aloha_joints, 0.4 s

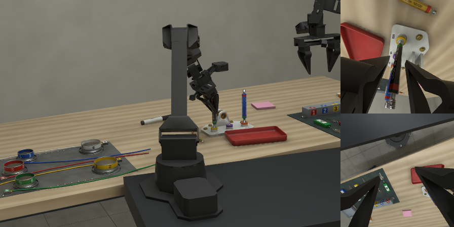R joints 62 29 49 1 104 60, 286 -41 255, -3 -1 -100, -3 100 -1, 66. L joints 19 32 79 27 61 -77, 529 221 92, 3 -44 -90, 99 10 -1, 29. Camera -1266 807 638, 93 -22 -28, -25 -97 -4
[0.334, 0.556, 1.385, 0.478, 1.060, -1.341, 0.45, 1.078, 0.504, 0.850, 0.023, 1.812, 1.050, 1.00]

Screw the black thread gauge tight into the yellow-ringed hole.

[0.374, 0.465, 1.532, 0.384, 0.827, -0.855, 0.44, 1.078, 0.504, 0.850, 0.023, 1.812, 1.050, 1.00]
